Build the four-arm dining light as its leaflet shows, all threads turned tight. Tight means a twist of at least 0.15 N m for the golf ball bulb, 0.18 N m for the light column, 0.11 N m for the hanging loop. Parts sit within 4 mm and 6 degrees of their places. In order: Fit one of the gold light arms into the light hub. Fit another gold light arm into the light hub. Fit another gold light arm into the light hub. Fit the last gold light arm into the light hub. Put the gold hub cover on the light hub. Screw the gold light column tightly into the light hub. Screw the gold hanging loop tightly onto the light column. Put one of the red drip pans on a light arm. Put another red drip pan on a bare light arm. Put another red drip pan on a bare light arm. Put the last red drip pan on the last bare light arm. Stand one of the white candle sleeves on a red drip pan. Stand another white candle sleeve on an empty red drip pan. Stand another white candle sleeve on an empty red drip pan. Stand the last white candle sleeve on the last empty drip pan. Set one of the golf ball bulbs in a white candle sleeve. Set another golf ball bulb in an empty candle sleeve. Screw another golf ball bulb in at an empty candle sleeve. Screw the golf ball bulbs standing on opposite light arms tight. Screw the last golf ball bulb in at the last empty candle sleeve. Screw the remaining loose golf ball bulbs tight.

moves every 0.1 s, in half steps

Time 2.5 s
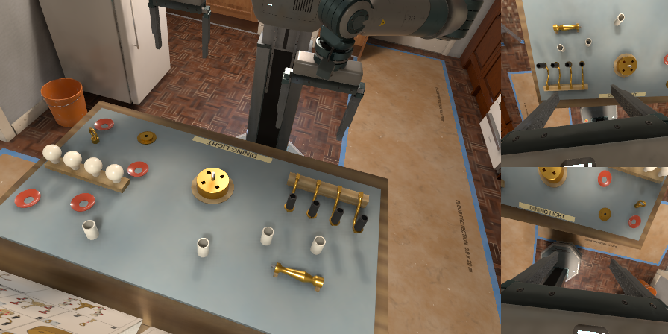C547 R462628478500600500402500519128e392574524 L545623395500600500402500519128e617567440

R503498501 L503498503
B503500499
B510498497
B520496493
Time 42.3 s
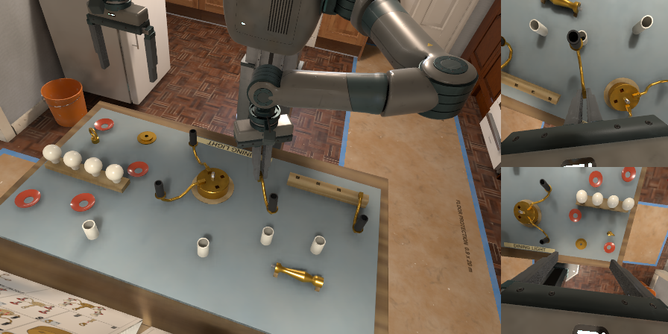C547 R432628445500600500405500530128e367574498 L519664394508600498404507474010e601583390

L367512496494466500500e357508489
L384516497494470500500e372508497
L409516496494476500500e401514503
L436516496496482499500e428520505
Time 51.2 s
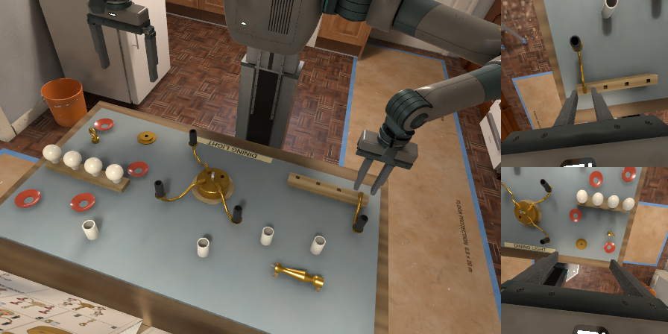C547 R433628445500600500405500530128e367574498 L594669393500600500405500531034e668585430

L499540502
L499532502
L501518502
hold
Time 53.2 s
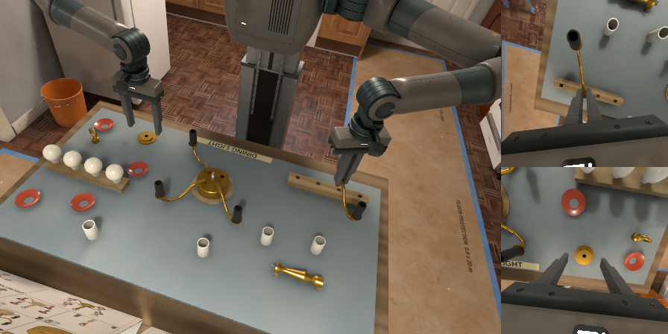C547 R437676445500600501405500530080e369598495 L574664395502600502402502480010e656584417

L390490516502422499500e404496424
L389492514501422498500e399496428
L389494514501422498500e396502433
L389494514501422498500e392502438
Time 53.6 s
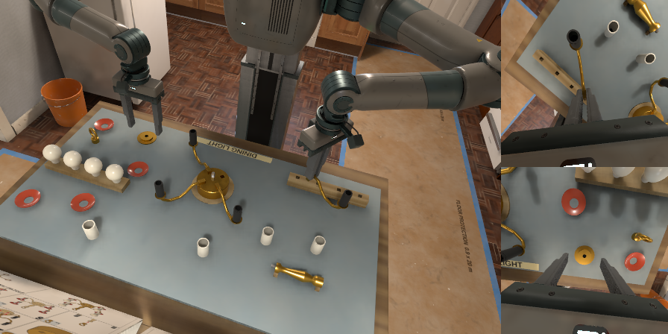C547 R437676445500600500405500530080e369599495 L554663398502600504423504437010e638583404

L389498514501422498500
L390498516501422496500
L390500516501422496500
L390502516500422494500
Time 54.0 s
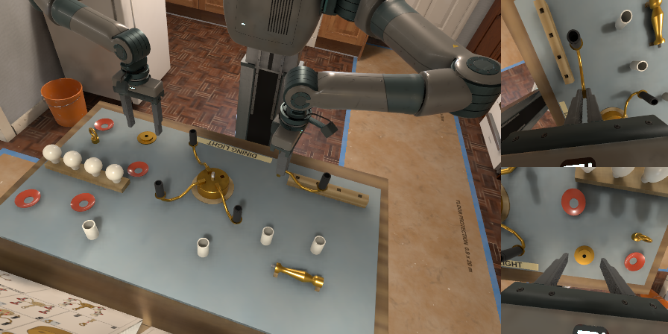C547 R437676445500600500405500530080e369599495 L536663400503600506455507411010e619584395

L391504514500424494500
L391506514500424494500e384508474
L394508515500424494500e384504481
L396510514498424494500e392508486
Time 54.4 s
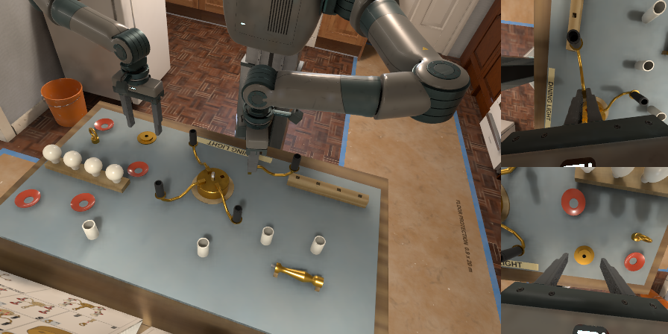C547 R437676445500600500405500530080e369599496 L514665402504600509507509401010e598585389

L406512513498430494500
L418514512499440496500
R502498501 L440514510499454496500
L458512506499468498500
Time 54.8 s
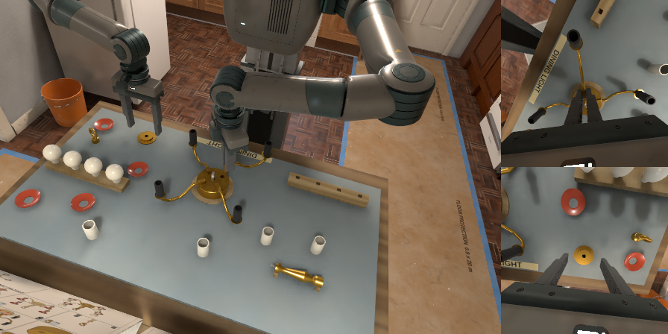C547 R436676445500600500405500530080e369599496 L500667404504599510541507409010e582588389

L478506504499482498500
hold
hold
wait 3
L504498501
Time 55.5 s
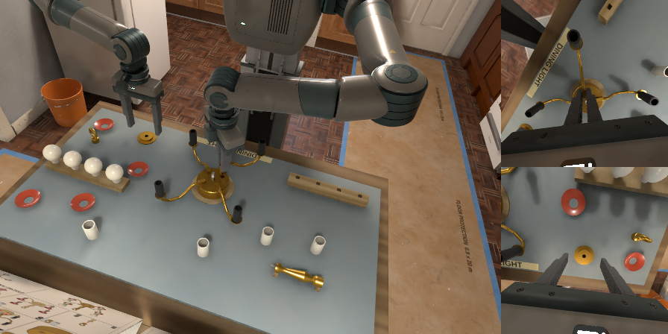C547 R436676445500600500405500530080e369598496 L498668404504599510546507412010e579589389

R503496503 L506498500
hold
hold
hold
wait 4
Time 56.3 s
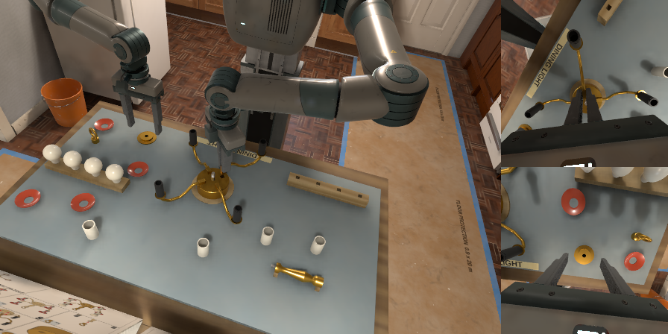C547 R436676445500600500405500530080e369598496 L499668404504599510546507412010e580589389

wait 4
L502502501
L502506501
L502510501
L502512501
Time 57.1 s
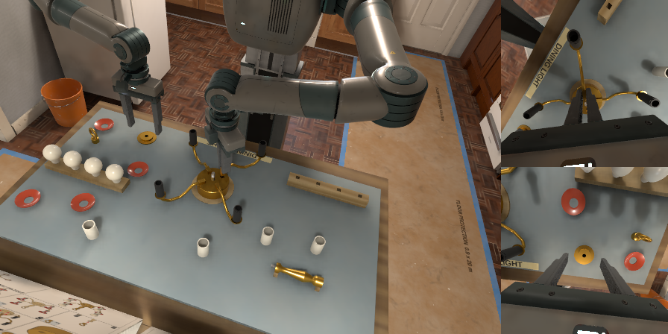C547 R437676445500600500405500530080e369598496 L499670404504599510546507412010e580589389

L502512501
L502510499
hold
L501504496
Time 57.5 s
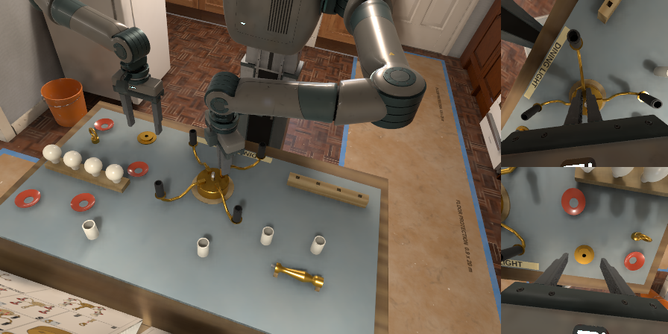C547 R437676445500600500405500530080e369598496 L498671404504599510546507412010e579590389

L500506494
L500506494498500501500
L501504498494500502500
L502504499491500505500
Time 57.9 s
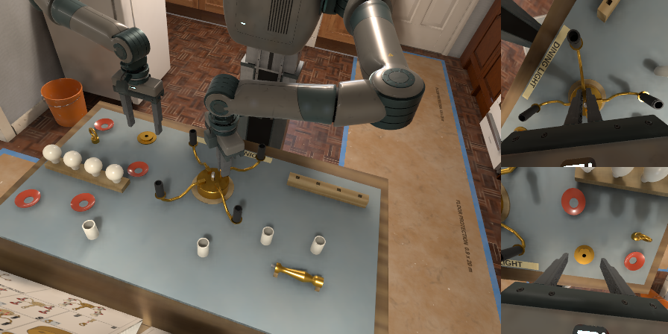C547 R437676445500600500405500530080e369598496 L498672404504600509546506411010e579591389

L502506499489500505500
L502508501489500503500
L502510501490500503500
L503510503492500502500
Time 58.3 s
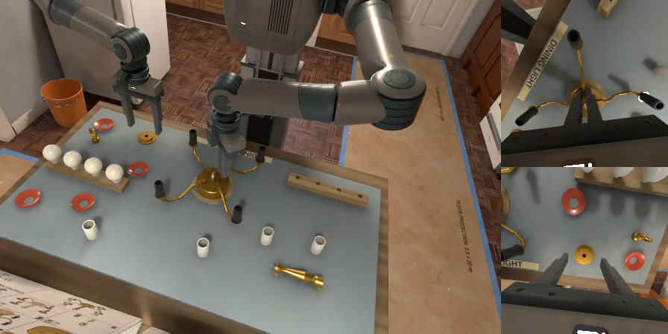C547 R437676445500600500405500530080e369598496 L498674404502600503546502411010e580592389

L503510503494500502500
L503508503
L503508503
L502508501
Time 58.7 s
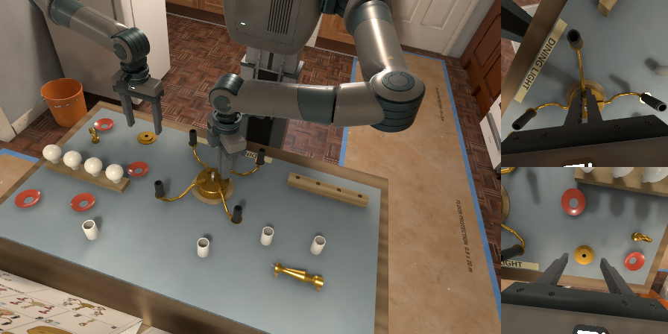C547 R436676445500600500405500530080e369598496 L499676404501600501546500411010e580592389

L502508501
hold
hold
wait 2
R504510501 L502500501498500501540
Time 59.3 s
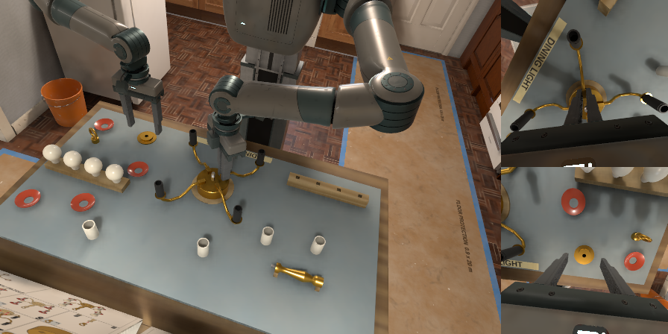C547 R436676445500600500405500530080e369598496 L499677404501600501546500411010e580593389

R504522501 L502498501
R504534499 L502480501
R502540499 L504460499500502500500
R502536501 L514446485500508500500
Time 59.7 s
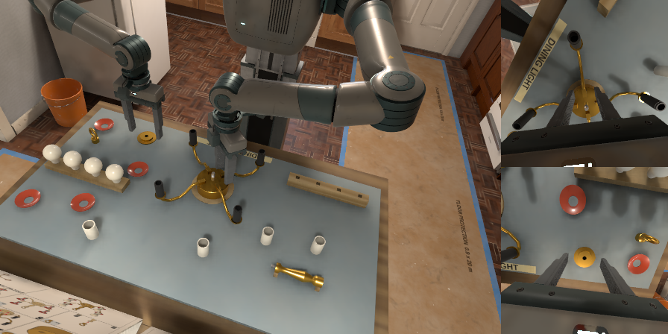C547 R437681445500600500405500530080e370601495 L499674404501600500546500411050e580592389

R502528501 L528442467500516500500
R502516501 L548446438501524502500e558462499
L565454412501530502500e571464502
L580466391500534500500
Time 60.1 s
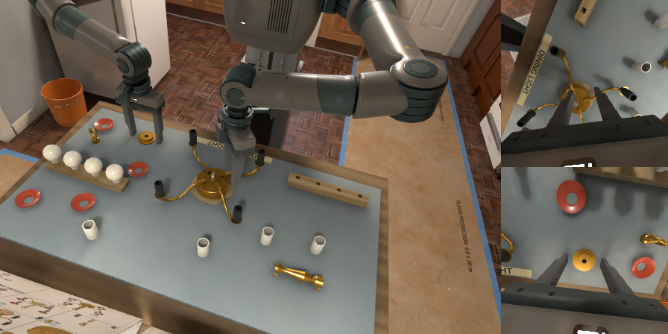C547 R437685445500600500405500530080e370603495 L505665394500600500534500406050e589585389

L588478382500538500500
L591486377500538500500
L591494377500540500500
L590502375500540500500
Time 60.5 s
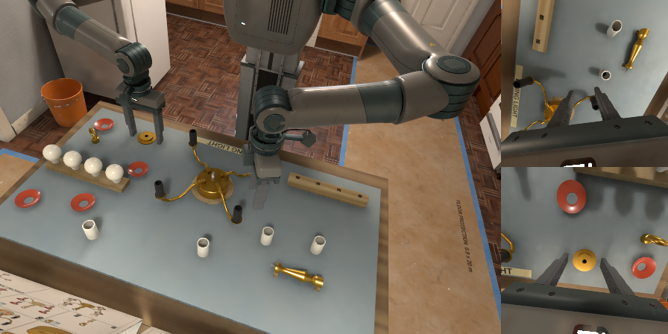C547 R437685445500600500405500530080e370603495 L521662373500600501511501401050e603583390

L590508375498540501500
L589516377498538501500
L586524382498538501500
L577532395498534499500
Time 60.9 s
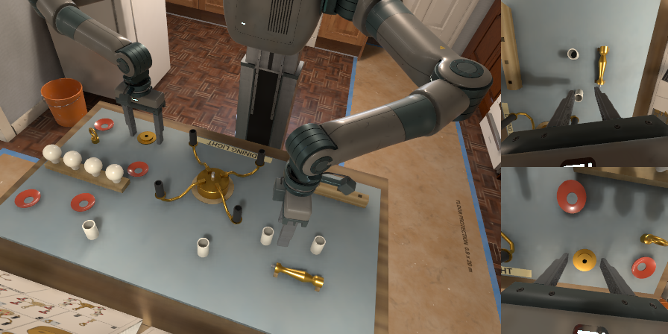C547 R437685445500600500405500530080e370603495 L536665350500600501487501401050e610585392

L565536412498530499500
L546534436498522499500
L531528457498516501500
L515518479498510501500
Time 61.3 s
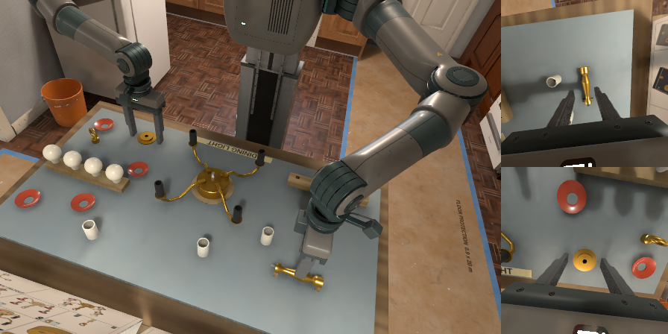C547 R437685445500600500405500530080e370603495 L546671337500600501473501404050e610589392

hold
hold
hold
hold
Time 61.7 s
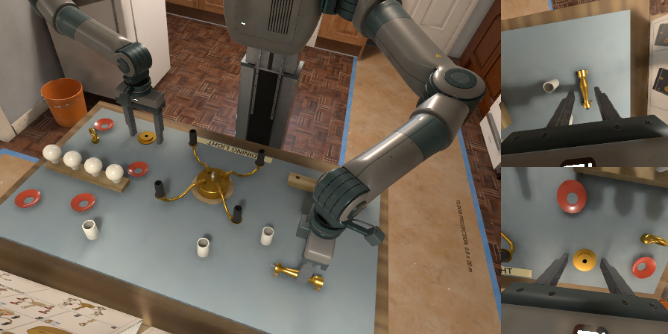C547 R437685445500600500405500530080e370603495 L546672336500600500471500404050e610590392

hold
L499498502
hold
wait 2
R502498501500500500466 L499516504
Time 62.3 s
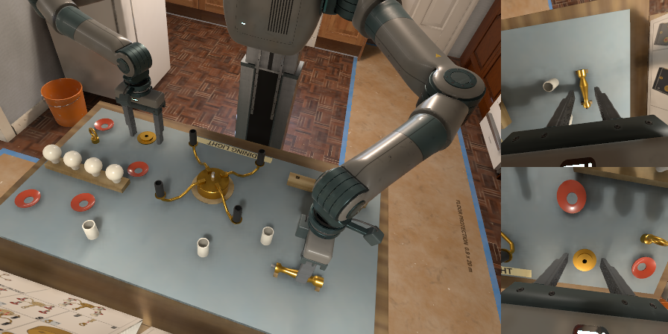C547 R437685445500600500405500530080e370603495 L546672336500600500471500404050e609590392

L497534505
L497548505
R501496502 L499548504e482520497
R502480501 L501544504e487518500
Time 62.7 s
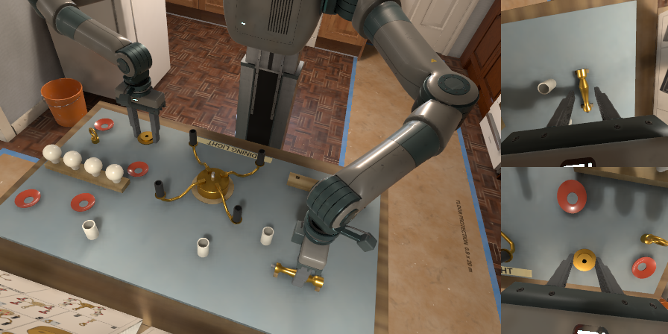C547 R437685445500600500405500530053e370603495 L545680336500600501471500404050e608593392

R507458496498500501491 L502536501
R523436480 L502522501
R544426460
R568426434e542470398
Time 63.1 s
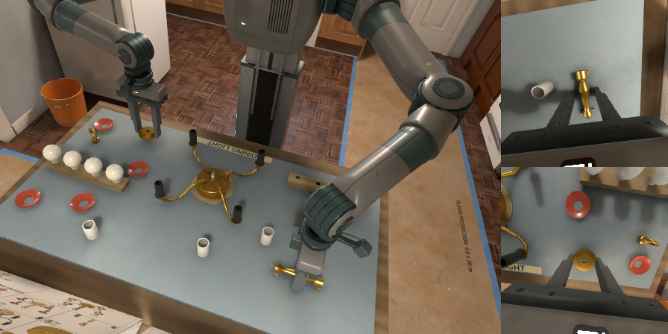C547 R440676442500600499405500530053e371600491 L546685336500600500471500404050e607595392

R587434414e562470373
R600446401
R607456397
R609466397
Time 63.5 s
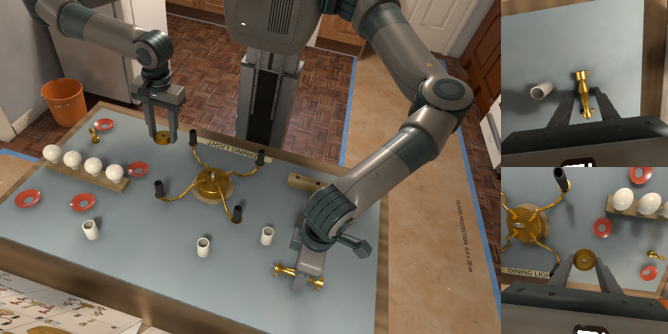C547 R456666425500600500405500530053e383596468 L546685336500600500471500404050e607595392

R609474396
R608484395
R605492398
R595502407
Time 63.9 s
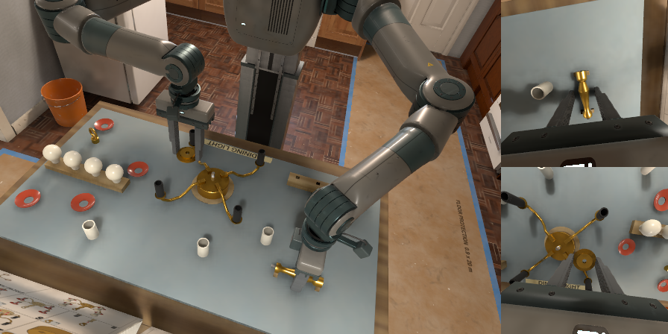C547 R476663406500600501405500530053e402595448 L546685336500600500471500404050e607595392

R581508422
R559512440
R540514461
R521510479 L499498504499500498500
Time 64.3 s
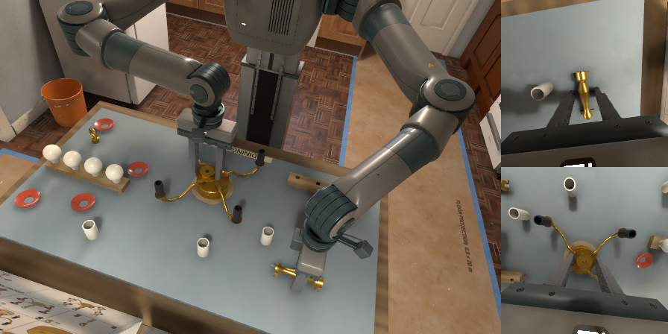C547 R488665394500600500405500530053e416596439 L546685336500600500471500404050e607595392

hold
R500500500
L499496502
hold
hold
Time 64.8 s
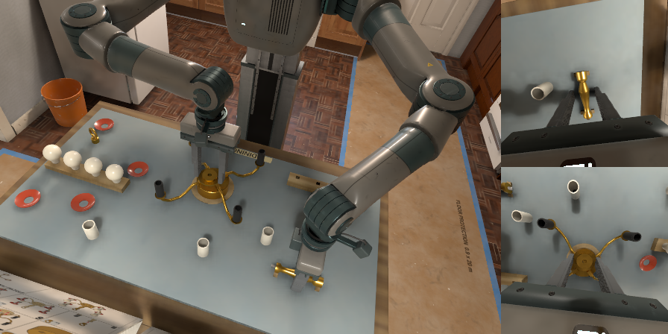C547 R489666393500600500405500530053e417597439 L546685336500600500471500404050e607595392

hold
R497498503
R495498504
hold
hold
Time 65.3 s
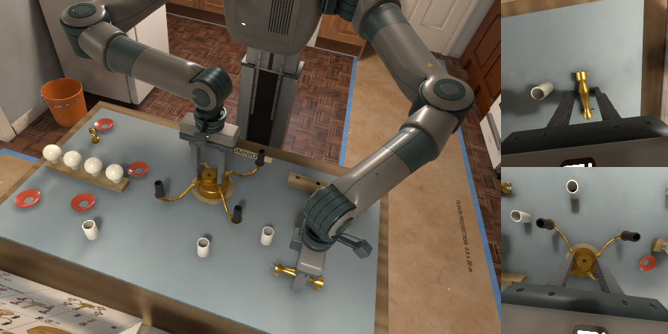C547 R489666393500600500405500530053e417597439 L546685336500600500471500404050e607595392

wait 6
R499496504
R500496508
R502496512
R502498514
R503498516
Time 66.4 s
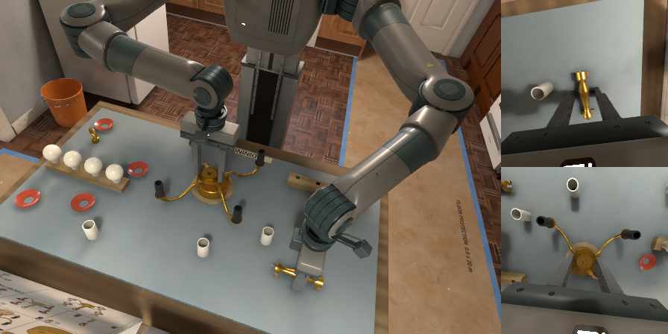C547 R489666394500600500405500530053e417597439 L546685336500600500471500404050e607595392

R503498516
R503498516
R503500516
R503500516
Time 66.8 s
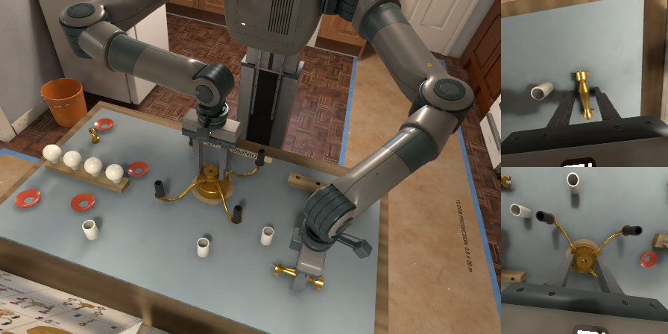C547 R490666396500600500405500530053e416597439 L546685336500600500471500404050e607595392

R503502516
R505502515
R505502515
R502502514
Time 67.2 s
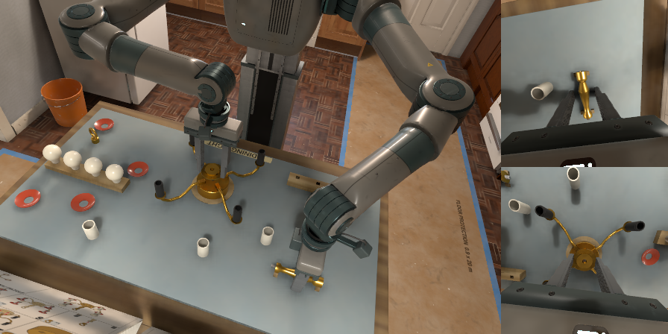C547 R491667398500600500405500530053e416598439 L546685336500600500471500404050e607595392

R502504514502500499500
R502506512
R500508508
R499510504
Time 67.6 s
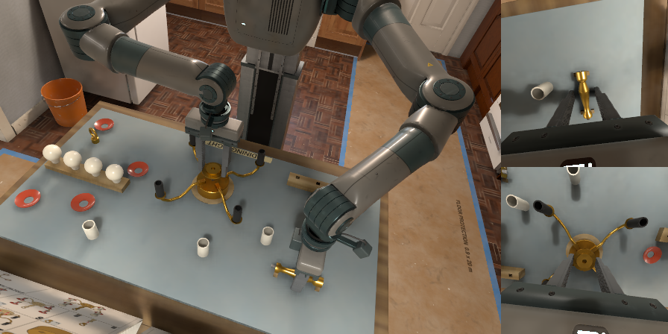C547 R491668400500600500405500530053e416599440 L546685336500600500471500404050e607595392

R499512504
R499512504
R499512502
R499510502
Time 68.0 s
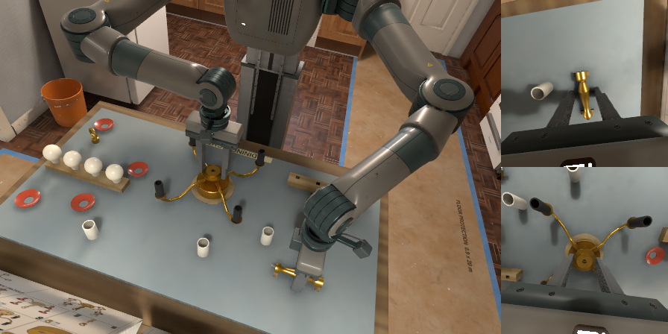C547 R491670400500600501405500530053e416600440 L546685336500600500471500404050e607595392

R499510502
R501510502
R501512502
R499512502
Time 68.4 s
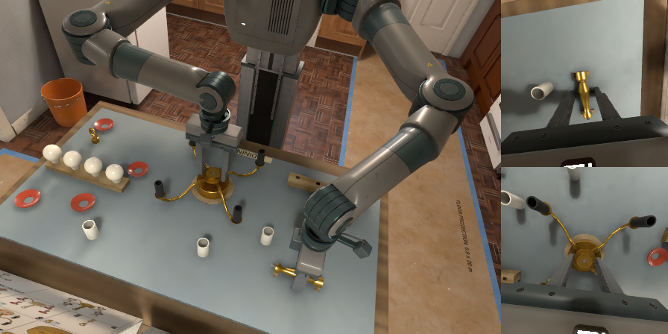C547 R491673400500600501405500530053e416601440 L546685336500600500471500404050e607595392

R499510502
hold
hold
hold
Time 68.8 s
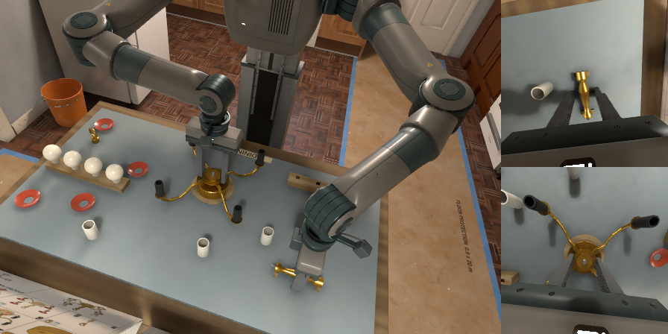C547 R491675400500600500405500530053e416602440 L546685336500600500471500404050e607595392

R499498504498500501519 L499498502500500500460
L499498502500500500460
L499498502500500500460
R499498502 L499496504498500501490
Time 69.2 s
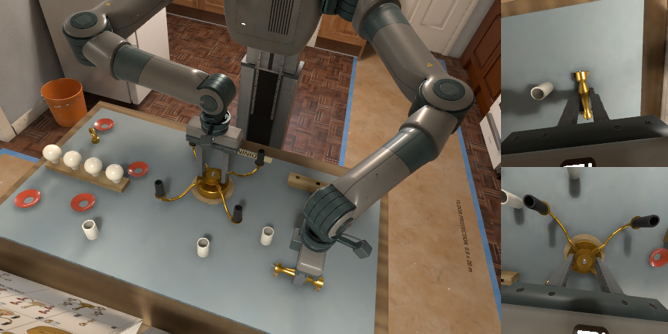C547 R491675400500600500405500530054e416602440 L546685336500600500471500404024e607595392

L499496504498500501490
L499496504500500500490
R499490502
R499474502
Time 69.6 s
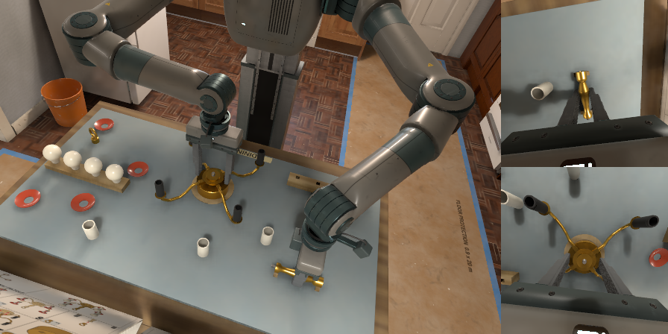C547 R491674400500600500405500530072e416602440 L546685336500600500471500404024e607595392

R499456502500496500500 L499488502
R499442502500488500500 L497470503499500504500
R499428502500474500500 L488444510498498513500
R499414504500460500500 L476420524499494532500
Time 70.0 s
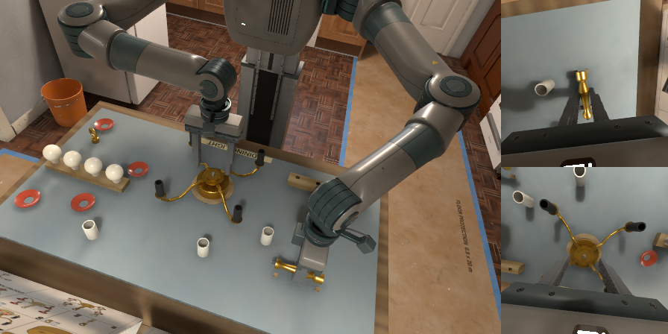C547 R491664400500600500402500520072e416597440 L545679337496600499471498404024e609593392

R501400502500446500500 L455406545500490548500
R501390504500438500500 L431404571500486563500
R501384504500432500500 L412410591502484570500
R499384502500432500500 L400418605504486576500
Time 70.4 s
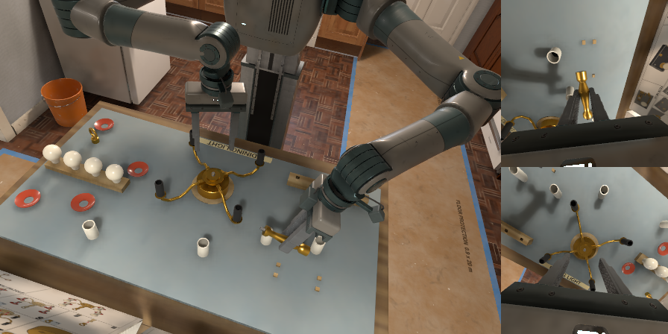C547 R491644400500600499402500482072e415585439 L533664349460592497482489402024e627592398

R497390503500436500500 L394428613506486577500e586546551
R497402503502444499500 L393436618509488579500e571554550
R499420502500454500500 L394444619511490578500e558562547
R499442502501466502500 L394448621511490578500
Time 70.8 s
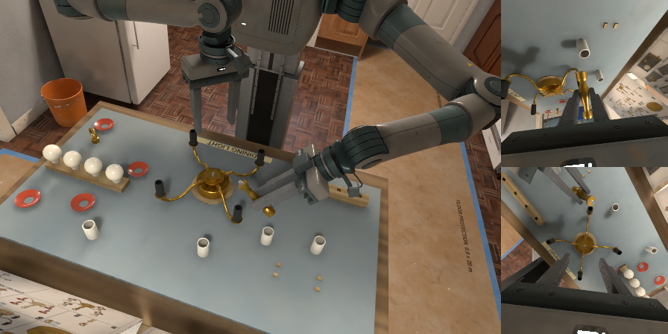C547 R491628400501600500413500451072e416575439 L514653369423564497495488401024e641600407

R499462502501476502500 L396456621511492578500
R499480502 L397462623513494578500
L407470613511494572500e487624539
L424480596510496560500e476632545
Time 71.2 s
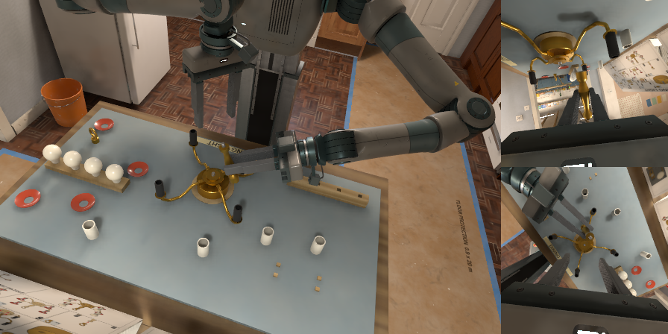C547 R491624400500600500417500444072e417572438 L497647389403524496502495400024e644617414

L439488577508496548500
L454496562507498538500
L464502548505498530500
L479504529504498520500
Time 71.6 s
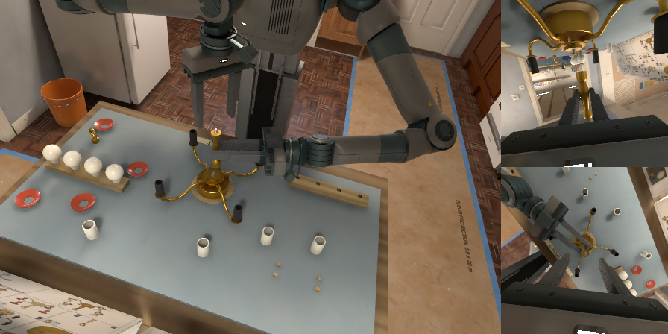C547 R491625400500600500417500444072e417572438 L489647399400503496504500400024e639641425

L488502516
hold
R499498502
hold
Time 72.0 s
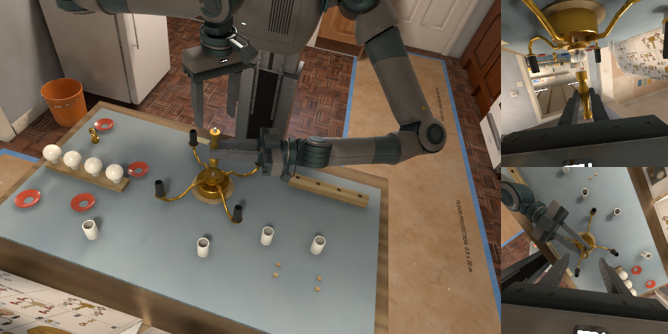C547 R491625400500600500417500444072e417572438 L488648400400500495505500400024e637648429

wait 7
L499496504
hold
hold
R499514502
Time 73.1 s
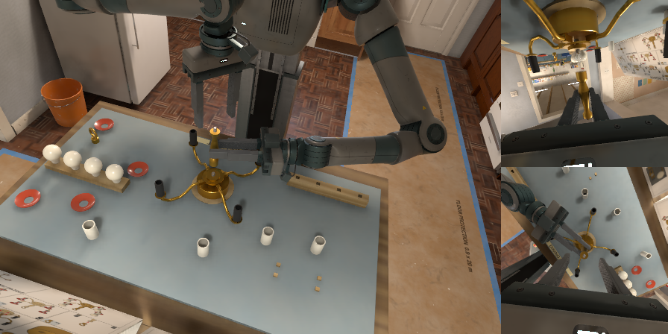C547 R491625400500600500417500444072e417572438 L488647400400500495505500400024e637647429

R499532502
R501552502
R501558502
R499556502
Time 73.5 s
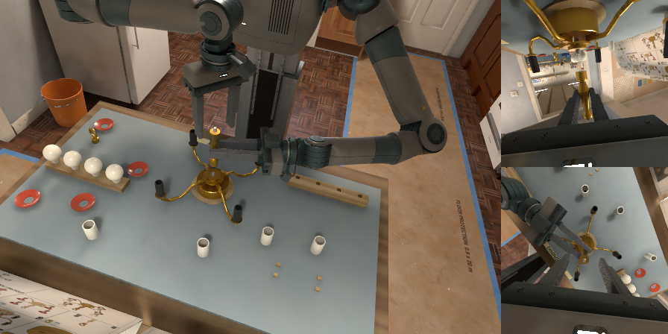C547 R491634400500600500417500444072e417577438 L488647400400500495505500400024e637647429

R499542502499500498500
R499524504
R499510504
R499502502500500500500
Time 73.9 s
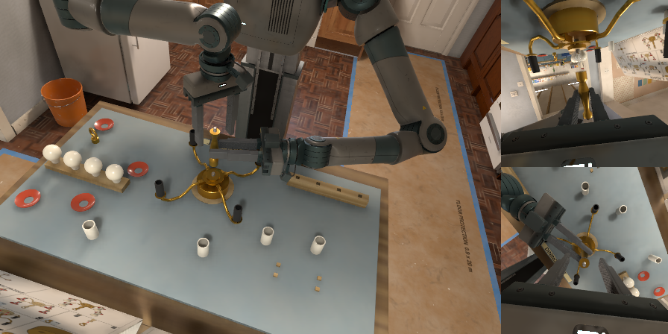C547 R491638400501600500417501444072e416580438 L488647400400500495505500400024e637647429

hold
R499498502
R499498504500500500460
R499498504500500500460
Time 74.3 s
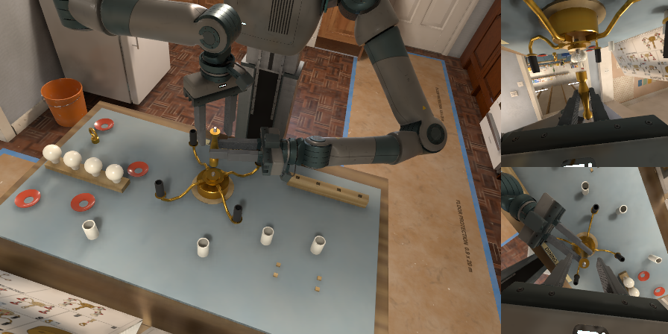C547 R491638400500600501417501444046e416581438 L488647400400500495505500400024e637647429

R499498502500500500460
R499498502500500500468
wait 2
L497498503498500501500
hold
